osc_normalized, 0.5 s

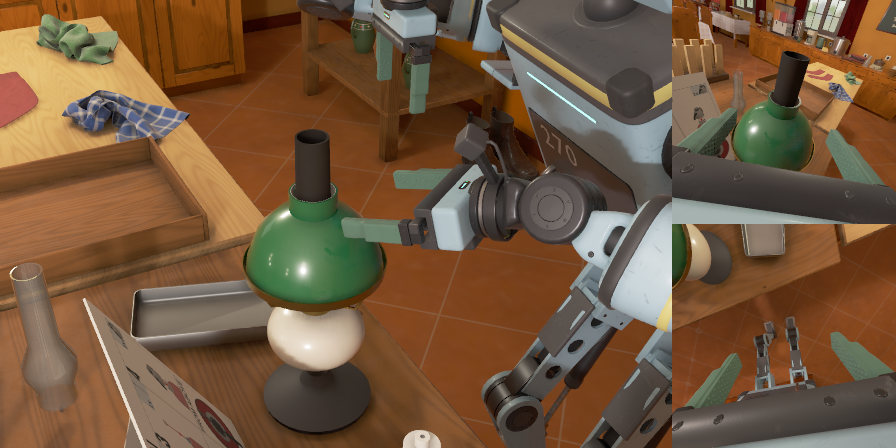R 347 -115 349, 0 0 -100, 0 -100 0, 110. L 483 153 340, 62 -74 -26, -76 -64 0, 110. Base. Camera 789 884 825, -27 -79 -54, -94 33 0

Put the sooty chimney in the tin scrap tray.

[0.000, 0.000, 0.000, 0.000, 0.000, 0.000, -1.00, 0.100, -0.118, -0.021, 0.000, 0.000, 0.000, -0.53, 0.000, 0.000, 0.000]
